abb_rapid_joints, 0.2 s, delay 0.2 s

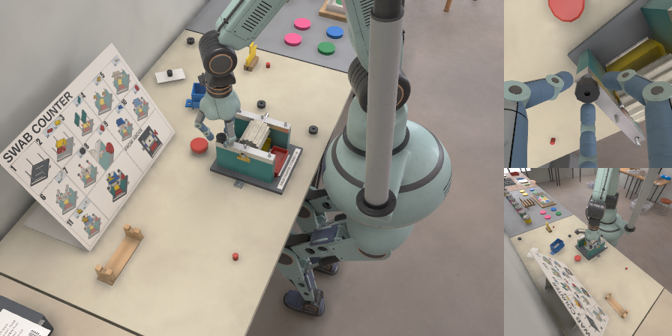R joints -30 5 128 -8 38 -167, 288 174 121, -1 0 -100, -92 -38 0, 36, tips 0 -26 147, 22 13 146, -23 13 146. Torso joints 208. Base. Camera -91 933 1013, 23 -60 -77, -92 -38 2
MoveAbsJ [-29.8,5.5,128.3,-8.0,37.9,-166.8], vmax, fine, tool0;
g_MoveTo 36.5;
Set_thumb [0.0,-26.3,146.7];
Set_index [22.2,13.0,146.3];
Set_middle [-23.2,13.3,146.3];
Set_torso [207.6];
Set_base [0.0,0.0,0.0];

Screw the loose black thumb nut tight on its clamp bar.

MoveAbsJ [-29.8,5.5,128.3,-8.1,37.8,-166.6], vmax, fine, tool0;
g_MoveTo 7.4;
Set_thumb [0.0,-13.0,146.8];
Set_index [12.2,6.9,146.3];
Set_middle [-13.2,7.3,146.3];
Set_base [0.0,0.1,0.0];
